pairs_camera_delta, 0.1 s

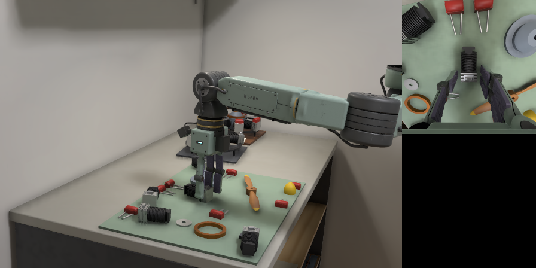R 13 128 1170, -5 97 24, 54 -18 82, 48. Base. Camera 442, 5 -97 -24

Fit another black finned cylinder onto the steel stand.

position x=+0 y=+5 z=+1 | base forward=+0 left=+0 turn_left=+0.0
